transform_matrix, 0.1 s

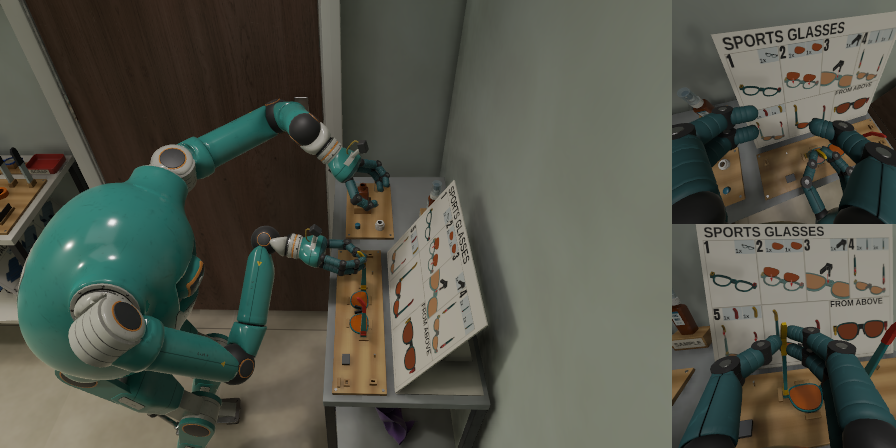R 558 47 129, 98 -15 -15, -14 -99 2, 4, tips 0 -11 146, 12 10 147, -12 10 147. L 608 117 268, 74 -28 -62, -36 -93 1, 51, tips 0 34 131, 12 -33 132, -12 -34 132. Camera 529 -755 1010, -2 72 -69, 100 1 -2
right matrix: 0.147 -0.145 0.978 0.558 0.003 -0.989 -0.147 0.047 0.989 0.025 -0.145 0.129; gripper: 0.004; thumb: 0.000 -0.011 0.146; index: 0.012 0.010 0.147; middle: -0.012 0.010 0.147
left matrix: 0.576 -0.357 0.735 0.608 -0.215 -0.934 -0.285 0.117 0.788 0.006 -0.615 0.268; gripper: 0.051; thumb: 0.000 0.034 0.131; index: 0.012 -0.033 0.132; middle: -0.012 -0.034 0.132

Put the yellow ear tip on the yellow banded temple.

right matrix: 0.150 -0.146 0.978 0.558 0.003 -0.989 -0.148 0.046 0.989 0.026 -0.148 0.129; gripper: 0.008; thumb: 0.000 -0.014 0.146; index: 0.012 0.013 0.147; middle: -0.012 0.013 0.147
left gripper: 0.050; index: 0.012 -0.034 0.133
